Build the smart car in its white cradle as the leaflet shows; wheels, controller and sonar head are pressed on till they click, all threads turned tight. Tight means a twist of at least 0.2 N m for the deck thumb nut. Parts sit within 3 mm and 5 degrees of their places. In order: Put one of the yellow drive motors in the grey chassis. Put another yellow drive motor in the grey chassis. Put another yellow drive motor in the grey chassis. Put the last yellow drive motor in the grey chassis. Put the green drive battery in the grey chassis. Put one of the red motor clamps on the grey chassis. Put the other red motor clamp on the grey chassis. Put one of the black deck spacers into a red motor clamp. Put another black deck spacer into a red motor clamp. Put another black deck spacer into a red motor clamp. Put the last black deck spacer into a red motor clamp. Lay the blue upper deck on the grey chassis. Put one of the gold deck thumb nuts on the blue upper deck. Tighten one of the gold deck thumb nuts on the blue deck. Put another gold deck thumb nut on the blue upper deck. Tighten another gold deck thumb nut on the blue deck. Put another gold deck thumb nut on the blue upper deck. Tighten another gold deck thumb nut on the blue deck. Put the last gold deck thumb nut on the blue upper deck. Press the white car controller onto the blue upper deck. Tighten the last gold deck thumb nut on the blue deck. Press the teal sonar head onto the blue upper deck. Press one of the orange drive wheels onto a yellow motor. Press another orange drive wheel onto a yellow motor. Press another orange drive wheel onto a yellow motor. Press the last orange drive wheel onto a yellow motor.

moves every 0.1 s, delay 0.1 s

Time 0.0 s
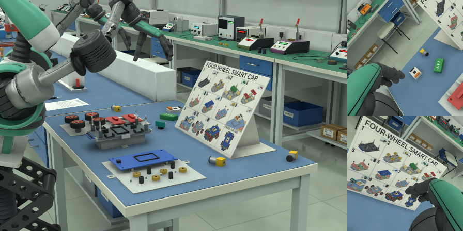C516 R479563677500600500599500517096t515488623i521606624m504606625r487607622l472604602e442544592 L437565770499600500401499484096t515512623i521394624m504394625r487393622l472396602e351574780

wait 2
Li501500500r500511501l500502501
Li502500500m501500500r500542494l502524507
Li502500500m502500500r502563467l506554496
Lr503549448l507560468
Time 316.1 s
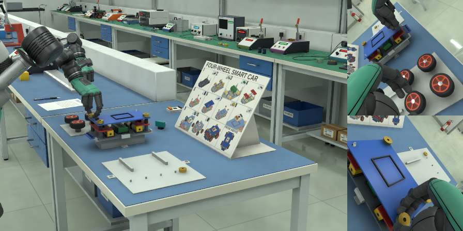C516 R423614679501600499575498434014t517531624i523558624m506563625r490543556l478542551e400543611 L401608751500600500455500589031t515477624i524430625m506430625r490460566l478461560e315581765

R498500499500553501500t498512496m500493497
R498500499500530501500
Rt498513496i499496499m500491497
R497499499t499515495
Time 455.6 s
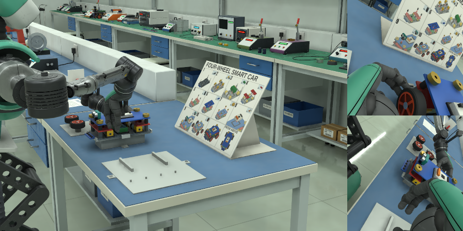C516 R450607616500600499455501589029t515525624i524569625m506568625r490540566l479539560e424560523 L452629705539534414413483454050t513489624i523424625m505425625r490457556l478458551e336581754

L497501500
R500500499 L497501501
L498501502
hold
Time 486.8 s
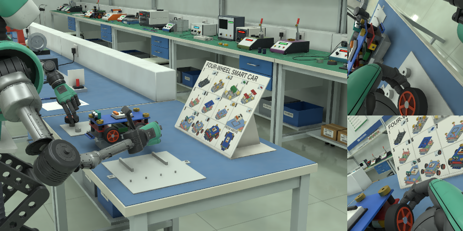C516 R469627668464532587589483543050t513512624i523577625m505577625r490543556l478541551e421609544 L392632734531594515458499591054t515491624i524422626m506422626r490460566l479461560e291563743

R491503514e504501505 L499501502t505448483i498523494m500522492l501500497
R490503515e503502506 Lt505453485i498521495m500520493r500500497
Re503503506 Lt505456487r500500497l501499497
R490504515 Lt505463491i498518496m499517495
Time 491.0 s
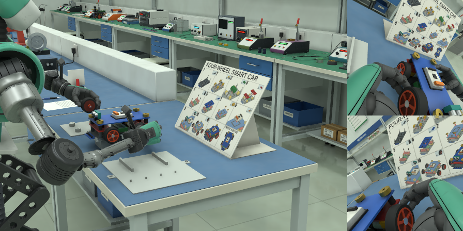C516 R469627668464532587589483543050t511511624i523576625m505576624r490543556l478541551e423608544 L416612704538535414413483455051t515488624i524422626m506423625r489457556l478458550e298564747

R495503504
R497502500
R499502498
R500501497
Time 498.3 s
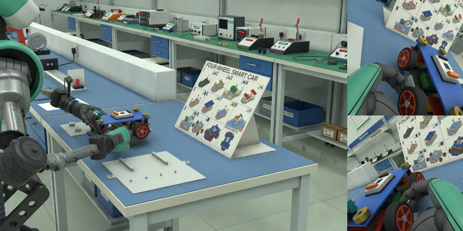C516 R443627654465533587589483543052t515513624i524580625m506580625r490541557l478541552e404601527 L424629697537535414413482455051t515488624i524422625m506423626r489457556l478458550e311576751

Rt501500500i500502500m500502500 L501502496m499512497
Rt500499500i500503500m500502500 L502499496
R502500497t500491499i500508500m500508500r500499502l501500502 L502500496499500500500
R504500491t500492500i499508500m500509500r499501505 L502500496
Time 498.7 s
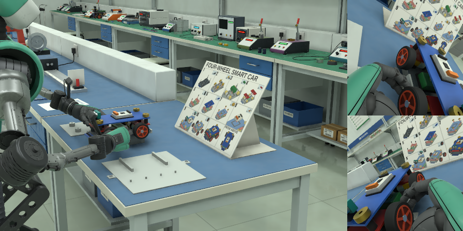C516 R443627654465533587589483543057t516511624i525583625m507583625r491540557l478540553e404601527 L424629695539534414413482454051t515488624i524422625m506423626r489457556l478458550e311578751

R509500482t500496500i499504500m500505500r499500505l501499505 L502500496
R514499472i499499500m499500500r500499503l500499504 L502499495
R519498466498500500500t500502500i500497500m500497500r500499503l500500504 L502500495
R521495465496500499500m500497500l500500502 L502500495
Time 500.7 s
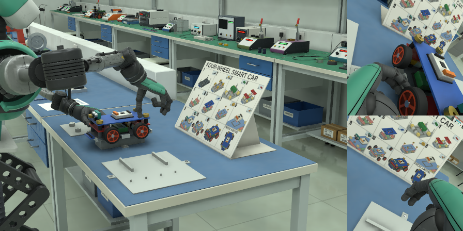C516 R480600630496599513590498543066t515506624i524587625m506587625r490540566l479539559e434544534 L426629693539533414413482454051t515488624i524422625m505423625r489457556l478458550e314579751

R502523499
R501518499
R500511499
hold
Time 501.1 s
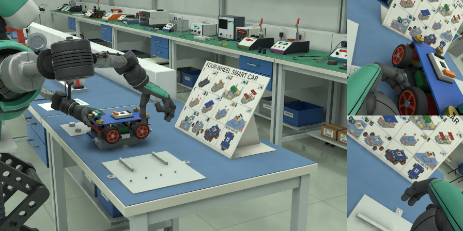C516 R483606629499600500591501542066t515506624i524587625m506587625r490540566l479539559e437542538 L426629693539533414413482454051t515488624i524422625m505423625r489457556l478458550e314579751

hold
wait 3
R501500500
hold
hold
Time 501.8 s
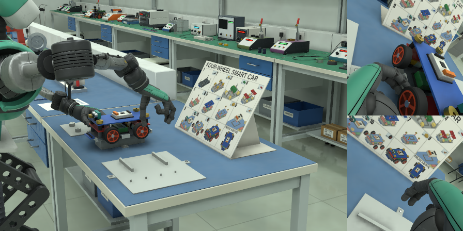C516 R483607629500600500590500543066t515506624i524587625m506587625r490540566l479539559e437542538 L426629693539533414413482454051t515488624i524422625m505423625r489457556l478458550e314579751

hold
Lt501470494i498515498m501514496l501500501
L501500498t503455486i498523495m500521493r500500501
L502500495t505449481i497527493m500524491
L504501492501501501500t506448481i497527493m500525491
L505502490r500500499
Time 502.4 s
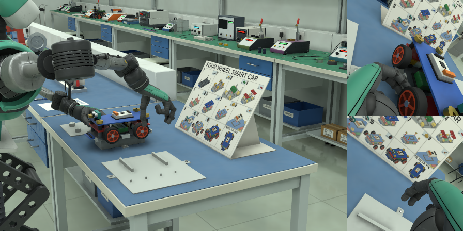C516 R483607629500600500590500543066t515506624i524587625m506587625r490540566l479539559e437542538 L426629693539533414413482454049t513488624i524423625m506423625r490457557l478458551e314579751

L505502488m499525491
R502500498 L505503485
L506502484
L506503483
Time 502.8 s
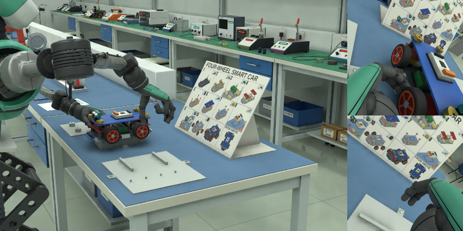C516 R483607630500600500590500543066t515506624i524587625m506587625r490540566l479539559e437542538 L426629692539534414413482454049t512489624i524424625m506425625r490457556l478458551e317577753

L506504482e513504502
L507504481
hold
L506504480
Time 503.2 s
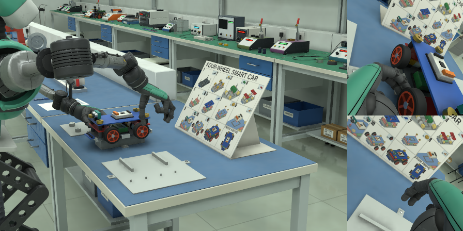C516 R483607630500600500590500543066t515506624i524587625m506587625r490540566l479539559e437542538 L427629692539534414413482454049t512490624i524425625m506426624r490457556l478458551e318576753

L506504480
hold
hold
L505503483
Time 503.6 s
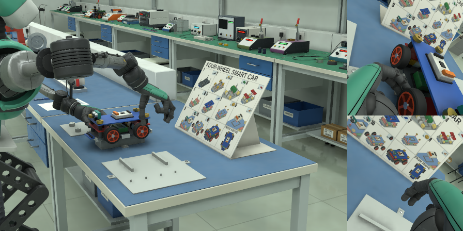C516 R483607630500600499590500543066t515506624i524587625m506587625r490540566l479539559e437542538 L427629692539534414413482454049t511490624i524426624m506426624r490457556l478458551e318576753

L503503486
L501502490
L499502494
L498501497
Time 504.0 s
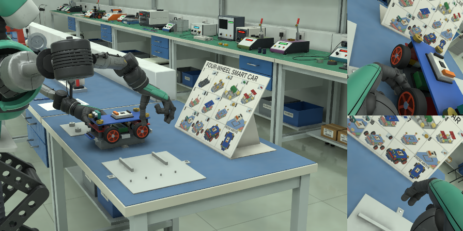C516 R483607629500600500591500542066t515506624i524587625m506587625r490540566l479539559e437542538 L427629692538534414413482454049t512490624i524425625m506426624r490457556l478458551e317576753

L497501500
L497501501
L497501501
hold
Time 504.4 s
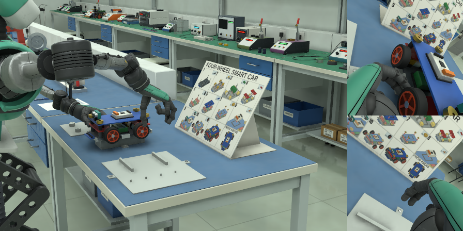C516 R484607628499600500591501542066t515506624i524587625m506587625r490540566l479539559e437542538 L426629692538534414413482455049t513489624i524424625m506425625r490457556l478458551e315577752

hold
L499501501
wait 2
L499501499500500500500t502471495i499514498m500513497
L500501497t500501500i500501500m500501500
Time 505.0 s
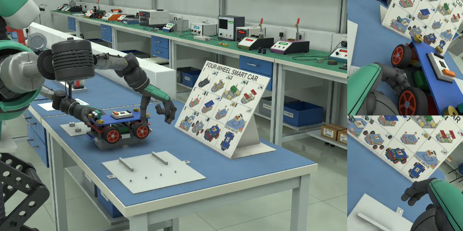C516 R483607629499600500591500543066t515506624i524587625m506587625r490540566l479539559e437542538 L426629693538534414413482454049t513489624i524424625m506425625r490457556l478458551e314578752

Li500499500m500499500
Lt500501500i499498500m500499500
L500501498t500501500i499498500m500498500
L500500499t500502500i500498500m500498500
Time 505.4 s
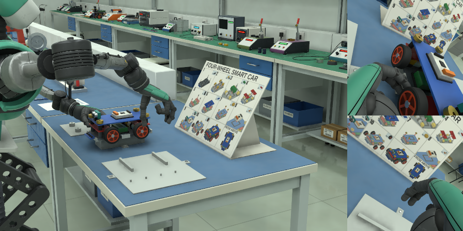C516 R483607629499600500590501543066t515506624i524587625m506587625r490540566l479539559e437542538 L426629692539534414413483454054t514491624i524421625m506423625r490457556l478458551e315578752

L498499504t501505500i500492500m500492500r500500503l500502502
R500500500 L494499512i500490500m500491500r500501504l501502503
L491498521503500501500t501502500i500494500r500502507l501502505
L490495526506501502500t501499500i500499500l500500504
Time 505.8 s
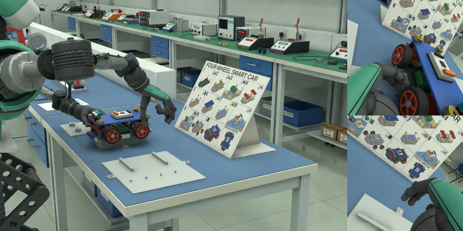C516 R483607629499600500590500543066t515506624i524587625m506587625r490540566l479539559e437542538 L425629694538534414413482455066t514495624i524413626m506415625r490458559l478460553e313578751

L495492521507502502500r500499503l500500502
L499492515508501503500r500500502l500500502
L501492511508501503500t500499500r500500502l501501502
L502492511509501503500l500500502
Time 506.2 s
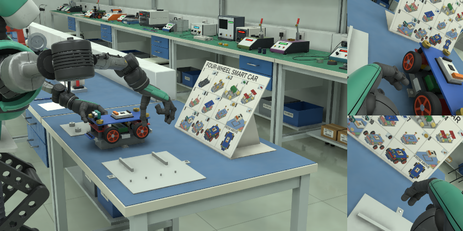C516 R483607629500600500590500543066t515506624i524587625m506587625r490540566l479539559e437542538 L423627702535542417412484454067t515495624i524412626m506413625r490459564l478461557e310570752

L501493510509501504500r500501501l500500502
L502491512510501504500
L505484517517502507500
L509476524526503509500l501500500
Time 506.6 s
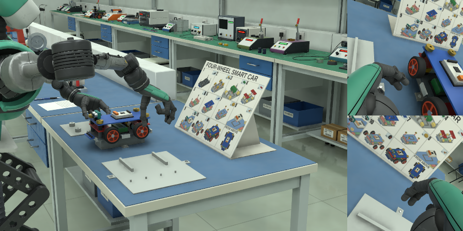C516 R483607629499600500590500543066t515506624i524587625m506587625r490540566l479539559e437542538 L423624707532554422413486454067t515494624i524412626m506413625r490460566l478461560e310566752

L512471530532503511500
L512470531533503512500
L512470530533503512500
L512471529532504512500
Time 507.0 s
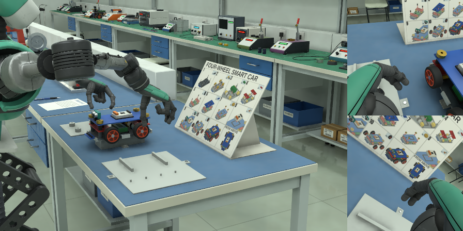C516 R483607629500600500590500543066t515506624i524587625m506587625r490540566l479539559e437542538 L427615719520583448412492453067t515494624i524412626m506413625r490460566l479461560e314566754

L512474527531504512500
L511480524528503511500
L508491518522503508500
L505504511515503506500
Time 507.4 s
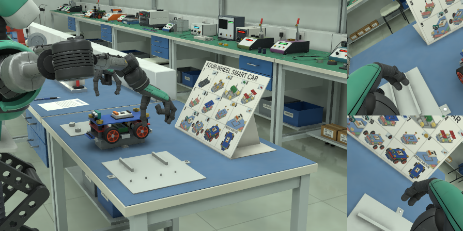C516 R483607629500600500590500543066t515506624i524587625m506587625r490540566l479539559e437542538 L432605731504599487411498454067t515494624i524412626m506413625r490460566l479461560e328570756

L502511505508502503500
L501512501
L500508500
hold
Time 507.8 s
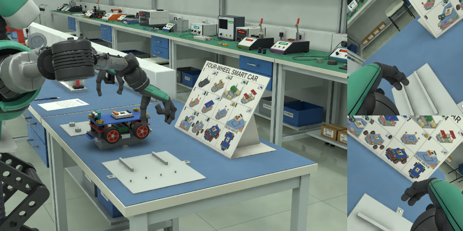C516 R483607629499600500590501543066t515506624i524587625m506587625r490540566l479539559e437542538 L433607735499600501410499456067t515494624i524412626m506413625r490460566l479461560e333572756

hold
hold
hold
hold
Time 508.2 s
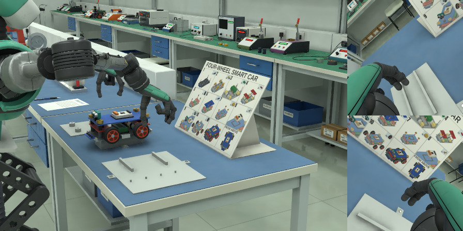C516 R483607629499600500590500543066t515506624i524587625m506587625r490540566l479539559e437542538 L433608735499600501410499457067t515494624i524412626m506413625r490460566l479461560e333572756

hold
hold
hold
hold
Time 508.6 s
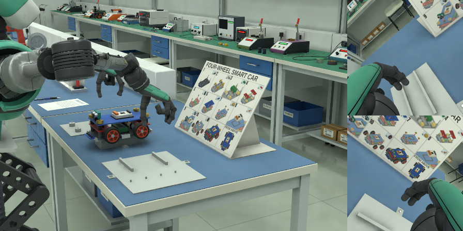C516 R483607629499600500590501543066t515506624i524587625m506587625r490540566l479539559e437542538 L433608735499600501410499457067t515494624i524412626m506413625r490460566l479461560e333572756

done
